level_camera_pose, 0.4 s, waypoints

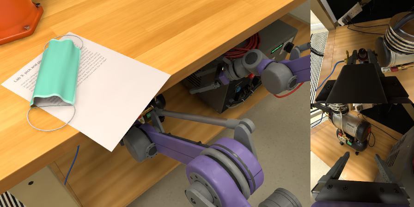R 135 764 701, -73 64 25, 32 0 95, 80. L -212 803 601, -44 62 65, 83 0 56, 33. Camera 1023, -2 78 62, 100 3 0
R534691425427564525532500595080 L447701400456562565583500556033

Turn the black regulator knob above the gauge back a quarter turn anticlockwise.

L447701400481562576597500524033
